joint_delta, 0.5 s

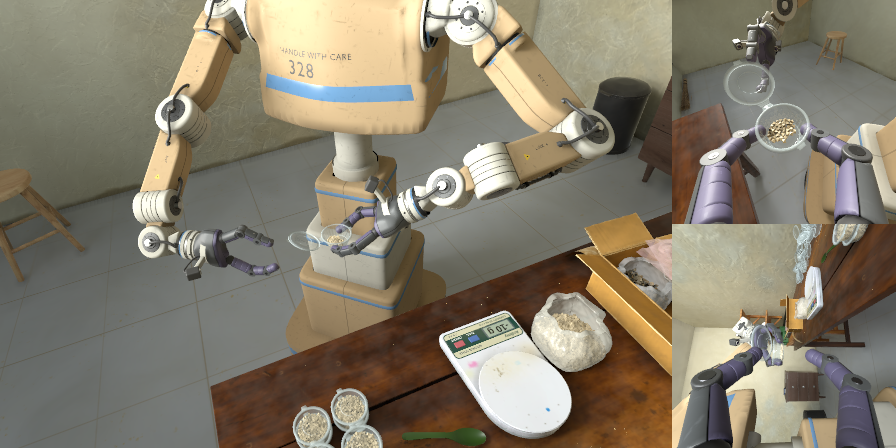R joints 62 4 -95 21 -21 81 -142, 443 7 893, -21 98 -5, 1 -5 -100, 50, tips 0 -33 146, 0 33 147. L joints 24 51 -36 117 -49 -1 139, 358 122 897, 24 -83 -51, -96 -28 0, 40, tips 0 27 146, 0 -29 146. Torso joints 497. Camera 897 426 1458, -66 -38 -65, -42 90 -10

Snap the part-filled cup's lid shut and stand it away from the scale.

R500501502503498497498501t500500500i500500500 L516497493501479518497485t500490497i500513497
